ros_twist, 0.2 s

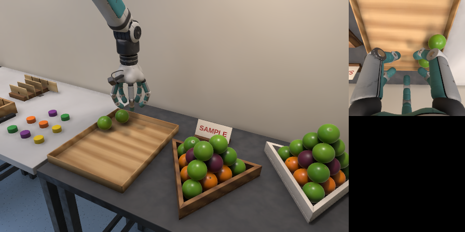R 624 273 977, 0 -1 -100, 48 88 0, 57, tips 0 -37 147, 35 -12 146, 22 29 147, -21 29 147, -35 -11 147. Base. Camera 194 -467 1404, 57 66 -49, 77 -64 4

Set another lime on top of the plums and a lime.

twist: {linear: {x: -0.002, y: 0.207, z: -0.078}, angular: {x: -0.02, y: 0.01, z: -0.06}}
gripper: {position: 0.057}
thumb: {thumb_x: 0.000, thumb_y: 0.000, thumb_z: 0.000}
index: {index_x: 0.000, index_y: 0.000, index_z: 0.000}
middle: {middle_x: 0.000, middle_y: 0.000, middle_z: 0.000}
ring: {ring_x: 0.000, ring_y: 0.000, ring_z: 0.000}
little: {little_x: 0.000, little_y: 0.000, little_z: 0.000}
cmd_vel: {linear: {x: 0.000, y: 0.000}, angular: {z: 0.00}}
